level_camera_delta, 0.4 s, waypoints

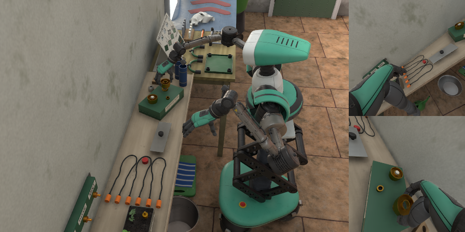R -82 1199 1658, 0 100 1, -92 0 -39, 53, tips 15 7 124, 24 75 125, 6 75 125, -10 43 56, -22 42 51. L 86 981 1005, 0 100 0, 99 0 -15, 96, tips 15 12 123, 21 -106 124, 4 -106 125, -13 -107 122, -28 -104 102. Base. Camera 1316, -1 66 75, 100 2 0

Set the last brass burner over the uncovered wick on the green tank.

R500503500500500500485t501523498i499488498m499489497r500500500l500500500 L501499500500499500500 B500501500
